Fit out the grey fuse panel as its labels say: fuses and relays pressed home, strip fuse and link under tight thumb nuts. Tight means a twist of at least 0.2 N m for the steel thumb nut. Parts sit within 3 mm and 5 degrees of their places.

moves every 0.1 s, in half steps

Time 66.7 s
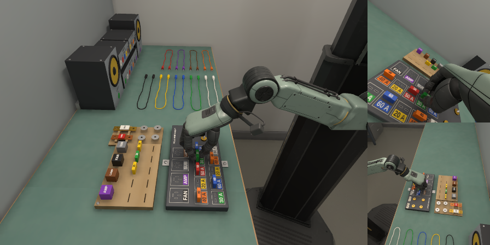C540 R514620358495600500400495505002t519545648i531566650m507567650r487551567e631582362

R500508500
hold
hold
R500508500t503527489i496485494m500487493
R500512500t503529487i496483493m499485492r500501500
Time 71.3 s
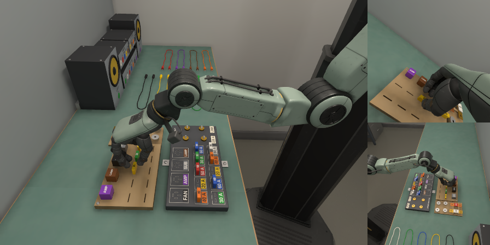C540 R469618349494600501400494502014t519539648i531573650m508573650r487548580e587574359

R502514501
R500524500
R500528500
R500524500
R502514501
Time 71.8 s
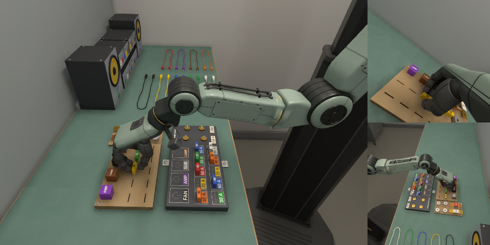C540 R469623349495600501400495502015t519539648i531573650m508573650r487548580e588574359

hold
hold
R500500500t500501500i500498500m500499500
Rt500504500i500494500m500496500
hold
Rt500504500i500494499m500495500
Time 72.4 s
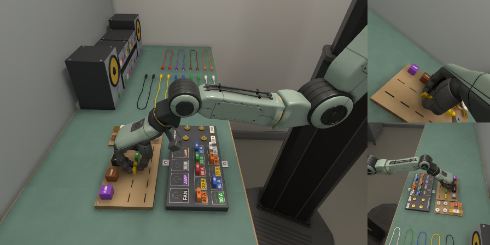C540 R469624349494600501400494502010t519541648i531569650m508570650r487548580e588574359

Rt500504500i500494499m500495500
Rt500499500i500499500m500495500
Rt501506498i499497499m500498499r500500499
Rt502515495i498494497m500496497r500500496
R501498498t502521492i498491496m499493495
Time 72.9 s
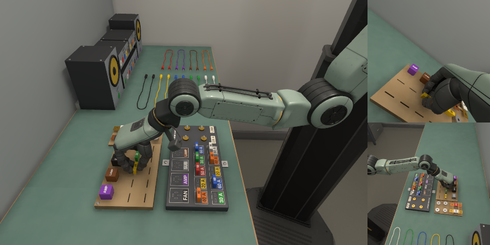C540 R469623349494600501400494502004t520543648i531566650m508567650r487549578e588574359

R500482500t502519493i498490496r500500496
R504466500m499491496r500500497
R526456494t502517494i497489496r500500497
R552454486r500501497
R574462479
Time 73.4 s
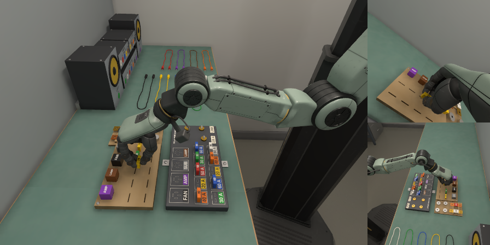C540 R474615347494600500400494503002t519545648i530566650m508567649r487549572e592576359

R589476477r500501497
R597488474499498497500
R597496474r500501497
R597504474
R594510475
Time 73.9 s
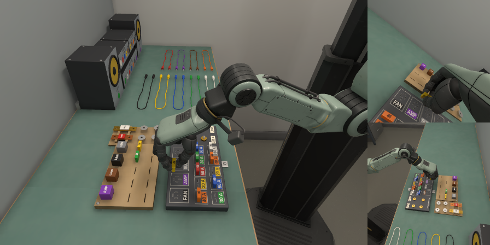C540 R500611341494600500400494502002t519545648i530566650m508567649r487550568e614582360

R581516479r500501499
R563522483
R536528488
R515528497
R503516499
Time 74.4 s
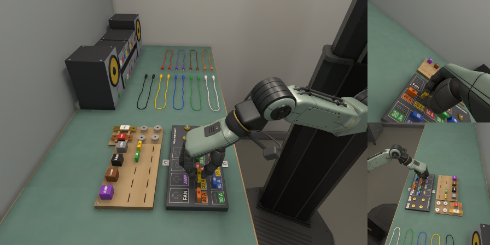C540 R514617337495600500400495502002t519545648i530566650m508567649r487551567e628583362

R501506498
hold
hold
R499500502
R497500501500502500500
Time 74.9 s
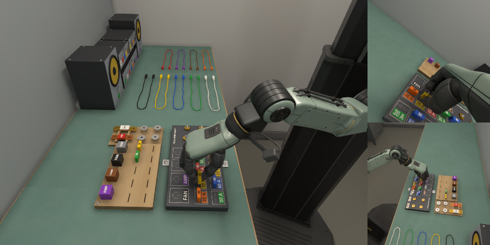C540 R514618337495600500400495502002t519545648i530566650m508567649r487551567e628583362

R497504501
R498506499
R500508500
R500510500
R502510501t501517494
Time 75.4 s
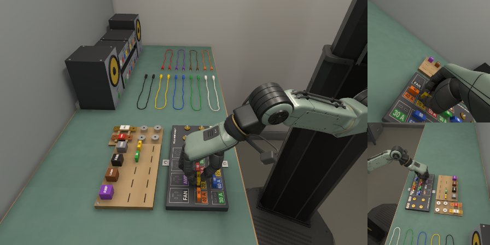C540 R514620337495600500400495503002t519545648i530566650m508567649r487551567e628583362

R500510500
R500508500
hold
hold
R500508500t502525490i498485494m499487493
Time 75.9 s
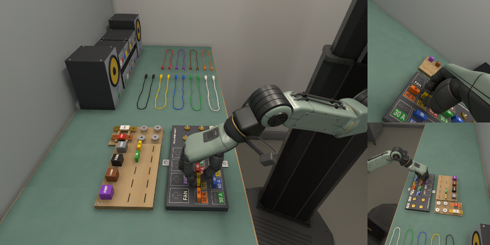C540 R514620337495600500400495503002t519545648i530566650m508567649r487551567e628583363

R500512500t503528488i497484493m499486492
R502516501
R502518501500500500500t503529488m500486493
R500520500
R500524500
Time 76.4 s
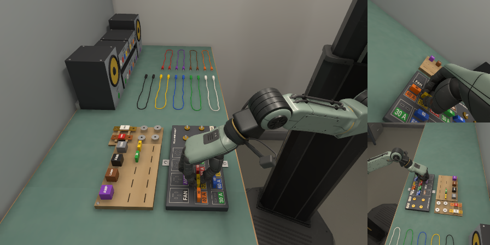C540 R513622337494600500400494503002t519545648i530566650m508566649r487551567e629583363

R502524501
R502526501t504529487
R500528500
hold
hold
R500514500
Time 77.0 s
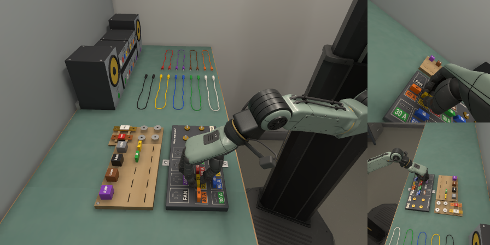C540 R514623337494600500400494503001t519545647i530566650m508566649r487551567e629582363

R500502500t503522491i498488495m499490495
R500500500t501508498i499496499m500496499
Rt500499500i499500500m500500499
R502500501i500501500m500501500
hold
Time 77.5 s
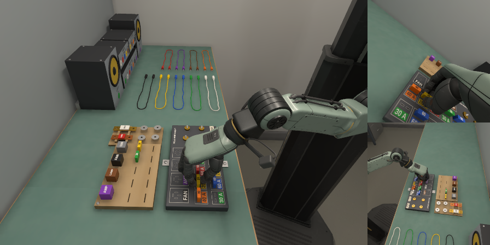C540 R514622337495600500400495503005t519544648i530568650m508568649r487551567e629583363

Rt500499500i500500499m500500499
Rt500497499i500502499m500502499
Rt500494500i500507500m500507500r500499503
Rt500493501i500508500r500497507
Rt500496502i500505501r500497508
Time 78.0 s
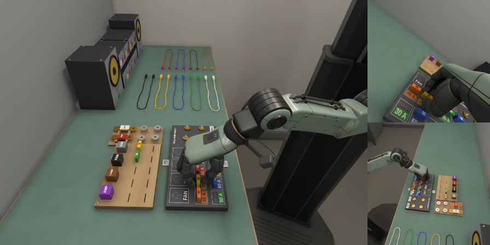C540 R514622337495600500400495503017t519538648i530574650m508574649r487550571e629583363

R498496499t500499501r500499507
R500480500r500500505
R497460501
R487434507r500500502
R471418516t500502500i500498499m500499500
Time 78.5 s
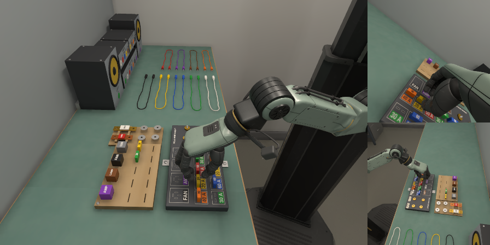C540 R512614338494600500400494503019t519537649i530576650m508575649r487549579e626583362

R446424527t501503499i500497499
R427438537500498500500t501512497i499493498m500495498r500500498
R415458541t500501500i500499500m500498500r500500501
R410476546t501508498i500497499m500496499r500500499
R406494548t500494502i501503501m500502501r500500501
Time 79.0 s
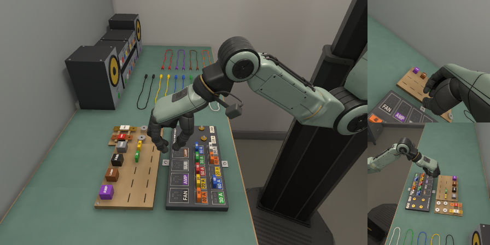C540 R493599348495600500400495502009t520544647i530571649m508572649r487549579e604580360

R408512549500498500500m500501501
R413534545t499494502m500502501r500500501
R423552539
R446562527
R469564515
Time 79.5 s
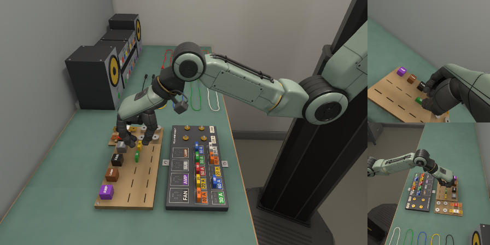C540 R471609359496600499400496500015t519539649i531573650m508573650r487549580e587574363

R487556507
R496540503
R502522501
hold
hold
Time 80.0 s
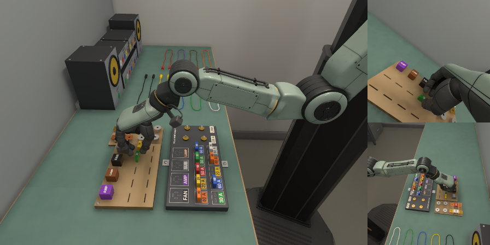C540 R469618360495600499400495501015t519539649i531573650m508573650r487549580e587574363

R501500498
hold
hold
R500512500
R500524500
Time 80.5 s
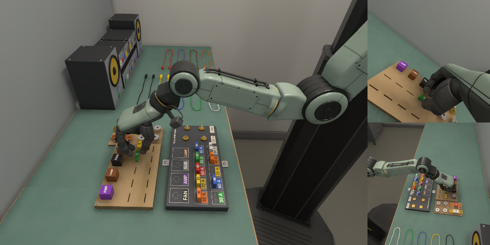C540 R469619360495600500400495501015t519539649i531573650m508573650r487549580e588574363

R501528498
R500522500
R500512500
R500504500
hold
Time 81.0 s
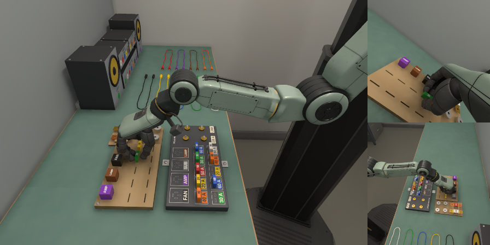C540 R469623360495600500400495501015t519539649i531573650m508573650r487549580e588575363

Rt500503500i500499500m500499500
Rt500507500i500496500m500495500
hold
Rt500506500i500495500m500495500
Rt500501500i500495500m500495500
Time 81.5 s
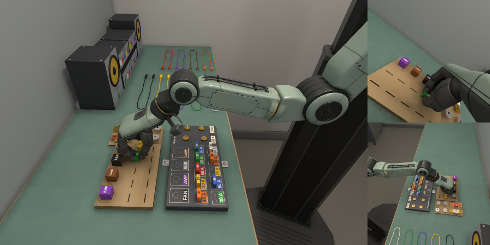C540 R469623360495600500400495501005t519545649i531569650m508569650r487549580e588575363

Rt500505498i499499499m500498499
Rt501513495i499496498m500496497r500500497
Rt502521492i498494497m499493496r500500496
R500496500t502520493i498491497m499491496
R500480500t502519493m499491496r500500497
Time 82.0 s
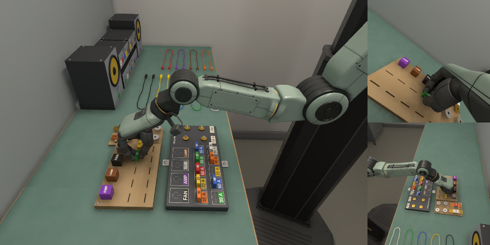C540 R469623360495600500400495501003t519547648i530569650m508568650r487549576e588575363

R506462497r500500497
R529452482r500500497
R555452467r500501497
R577464454r500501497
R590476447
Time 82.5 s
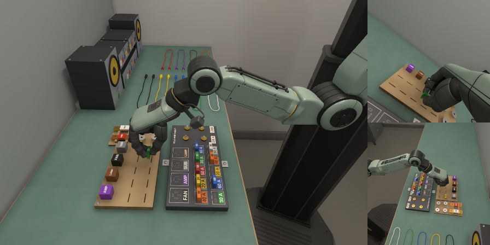C540 R482612352494600500400494501003t519547648i530569650m508568650r487550571e597578361

R594486443501500498500r500501497
R594492443
R594498443
R594504443r500501498
R596508444
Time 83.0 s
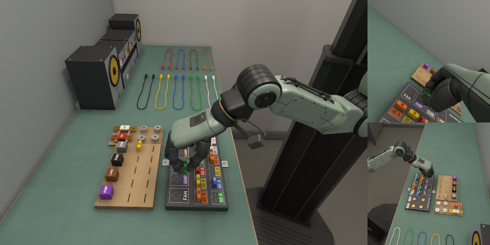C540 R508610337494600500400494501003t519547648i530569650m508568650r487551568e618582360

R592512446
R579520453
R564526460
R540530474
R518530489
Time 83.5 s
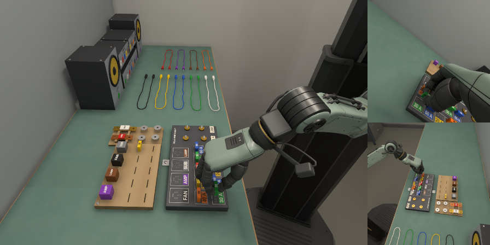C540 R524615327494600500400494501003t519547648i530569650m508568650r487551567e633582365

hold
R500506500
hold
hold
R500504500500502500500
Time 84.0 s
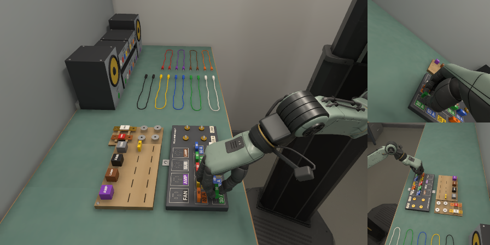C540 R525618327495600500400495501003t519547648i530569650m508568650r487551567e634582365

R499508497
R499510497
R500508500
R502510501
R502512501
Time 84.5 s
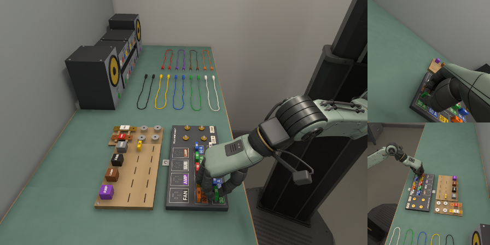C540 R525620326494600500400494502002t519547648i530569650m508569650r487551567e634582366

hold
hold
hold
R500508500t503526489i498487495m499486493r500500501
R500514500t504529487i498486494m499485492
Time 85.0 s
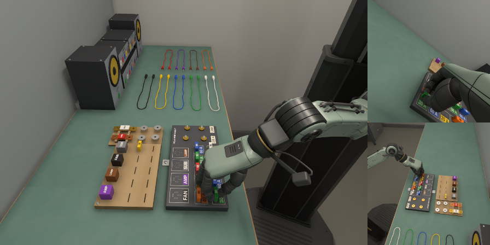C540 R525621326494600500400494502002t519547648i530568649m507568649r486551567e635582366

R502516501i498485494
R502518501t504530487
R500522500
R500524500
R500524500
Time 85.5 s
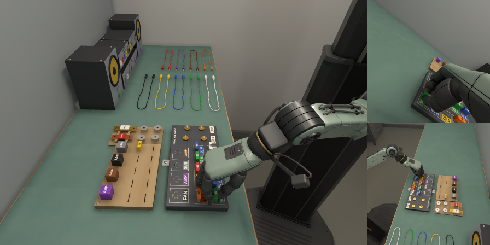C540 R525622326494600500400494502001t518547648i531568649m507568649r486551568e635582366

R500528500t505531486m500486493
hold
R500528500
hold
hold
R500514500
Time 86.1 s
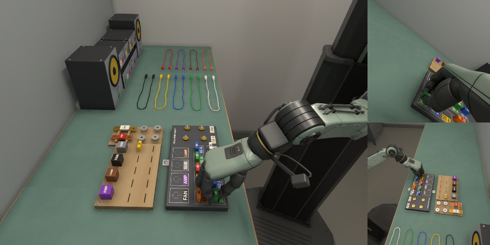C540 R525622326494600500400494502001t519547648i531568649m509568649r486551568e635582366

R500502500t503524490i498490496m498489495
R498500499t501508498i499496499m499496499
R500500500t499500500i500501500m501500500
Rt500500499m501501500
Rt500500499
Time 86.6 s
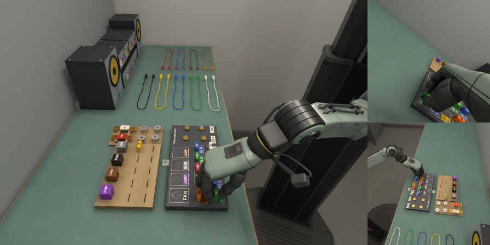C540 R525622326495600500400495502005t519545649i531570650m509570650r486551568e635582366

Rt500500499i500500499m500501499
Rt500498500i500503500m500503499
Rt500493500i500507500m500506500r500499503
Rt500492501m499507501r500498507
Rt500494500i500503500m499508501r500497508
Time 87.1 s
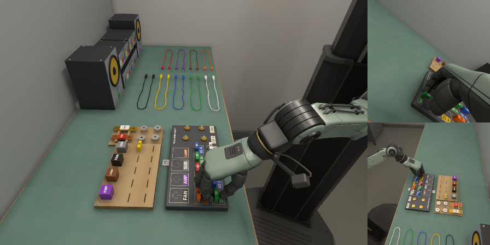C540 R525622326495600500400495502016t519539648i531575649m509573648r487550571e635582366

R498496499i500500501m499508502r500499507
R497480501t501500500r500499505
R495460502m499507502r500500503
R486436508m500501501
R475418520i500498500m500498500r500500501
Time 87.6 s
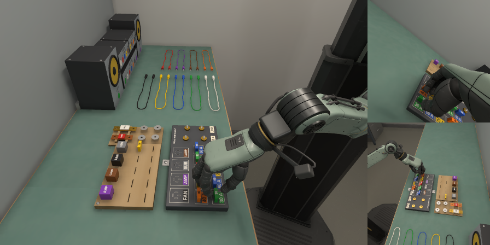C540 R524614327494600500400494502022t520537648i531575650m507581650r487548579e633582365

R457420535t500502500m501494499
R438432548m501494499
R426448557t500507498i499495498m500496498r500500499
R422462561t499500500i500499499m500499500r500501500
R420474565t500503499i500498499m500499499r500501500
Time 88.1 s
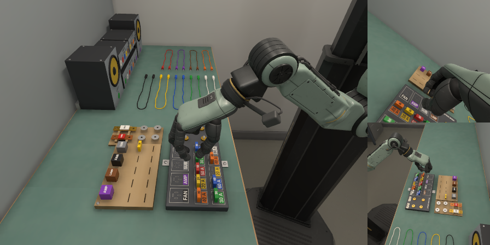C540 R507597340495600500400495502011t520542648i530571649m508574649r487548579e614582360

R419486567t501512496i499495498m500494498r500500498
R419498567t503523492i498489497m499489496r500500496
R419508567t503523491i498489496m499489496
R420518565t499487505i501507503m500505503r500500503
R422530561t499484505i501507502
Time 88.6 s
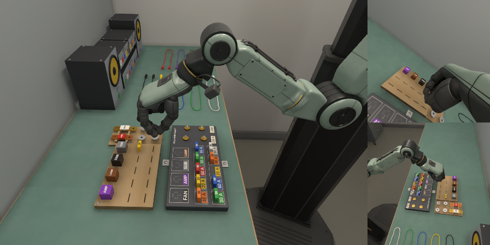C540 R485597359496600500400496502000t520554644i530567648m508566647r487549577e595577363

R426548557
R438562550
R455568534
R475566520
R489554508
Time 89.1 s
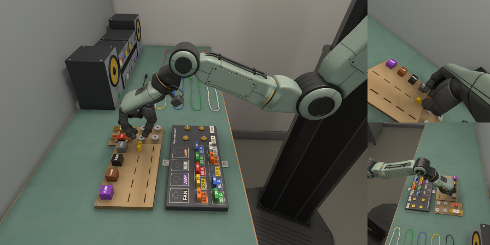C540 R470612371496600500400496502015t520539648i530573650m508573650r487549580e586574367

R497538501
R502522497
hold
hold
hold
hold
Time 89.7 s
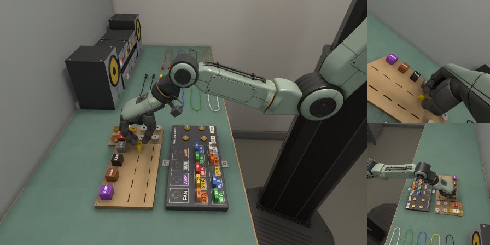C540 R469618371495600500400495502015t520539648i530573650m508573650r487549580e587574366

R500512500
R500524500
R502526501
R500522500
R500514500
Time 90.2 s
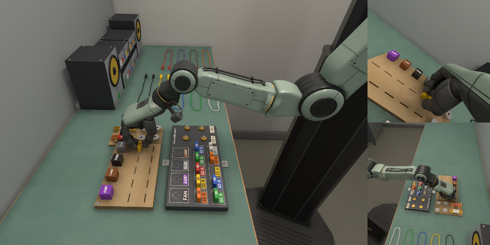C540 R469623371495600500400495502015t520539648i530573650m508573650r487549580e588574366

hold
hold
Rt500501500i500499500m500498500
Rt500504500i500496500m500495500
hold
Rt500504500i500496500m500495500
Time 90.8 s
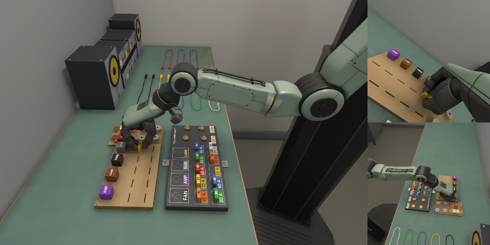C540 R469623371495600500400495502008t520542648i531570650m508569650r487549580e588574366

Rt500504500i500495500m500495500
Rt500499500m500499500
Rt500503499i500499499m500498499r500500499
Rt501511496i499497498m500495497r500500497
Rt502519493i498494497m499491495r500500496
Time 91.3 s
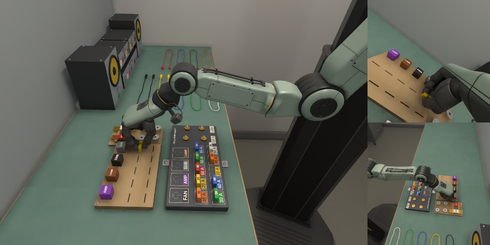C540 R469623371495600500400495502005t520543648i531567650m508567650r487549579e588574366

Rt502520493i498492497m499490495
R500496500t502518494r500500497
R502480501i499491497r500500497
R505464498r500500497
R527454488r500500497
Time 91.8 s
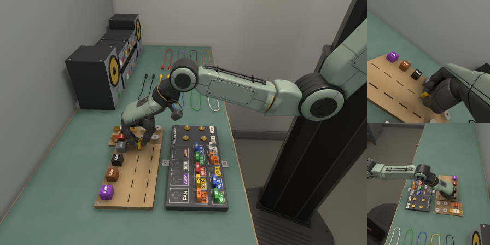C540 R469619371494600500400494502002t520545648i531567650m508566650r487549574e588574366

R554454478r500501497
R576462467
R591474462r500501497
R596486460
R596494460r500501497
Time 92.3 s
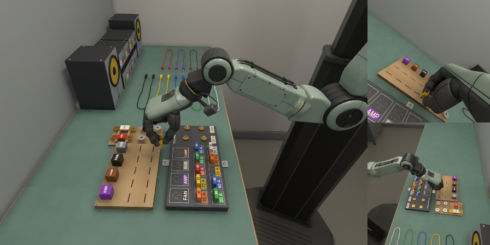C540 R490610362494600500400494502002t520545648i531567650m508566650r487550569e606580363

R596498460
R596502460
R596508460
R593514461
R580520467
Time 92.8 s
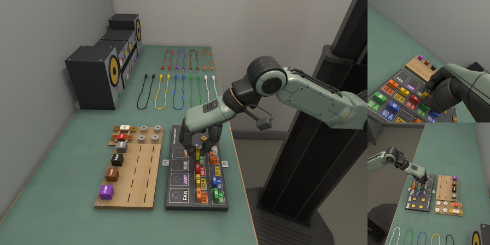C540 R516611351494600500400494502002t520545648i531567650m508566650r487551567e631582363

R563524474
R537528484
R516528493
R504518497
hold
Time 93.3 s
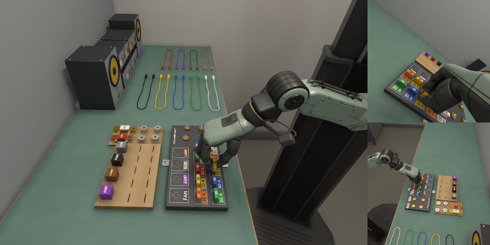C540 R525618348495600500400495502002t520545648i531567650m508566650r487551567e641582365

hold
hold
R497502501500494500500
R497506501500490500500
R497508501500492500500
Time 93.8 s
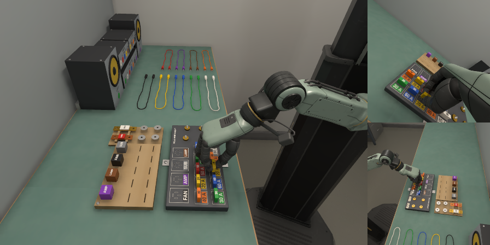C540 R525619348495600500400495497002t520545648i531567650m508566650r487551567e641582364

R500510500
R500510500
R503510499
R500508500
R500506500
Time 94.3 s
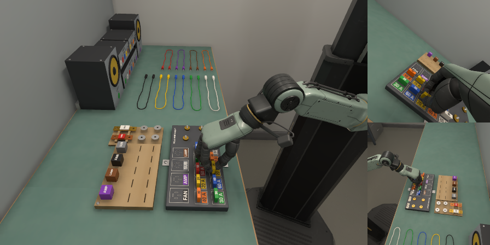C540 R525620348494600500400494496002t520545648i531567650m508566650r487551567e641582364

hold
hold
R500510500t503526489i497487494m499487493r500501500
R500516500t503528488i497485494m499486493
R500518500t503529488m499485493
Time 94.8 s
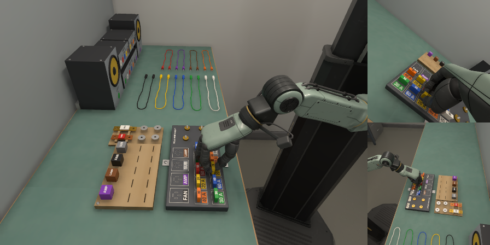C540 R525621348494600500400494496002t520546648i530567649m508566649r487552567e641582364

R503518499
R503522499
R500526500
R500528500t503529487m498485492
R501526498
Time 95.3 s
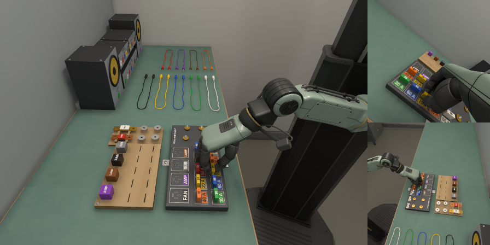C540 R525622348493600500400493497001t520546648i531567649m510566649r487552567e642581364

hold
R501526498
hold
hold
R501512498
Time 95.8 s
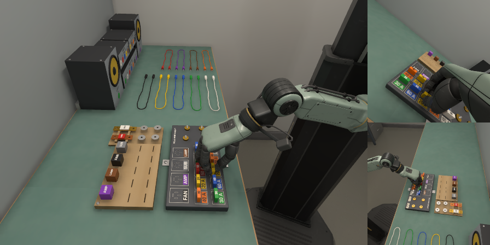C540 R525622348494600500400494497001t520546648i531567649m510566649r487552567e642581364

R501500498t502523491i498489496m498489495
R501498498t501508498i499496499m499496499
Rt500499500i500500499m500500499
Ri500501500
Rt500500499m500500499
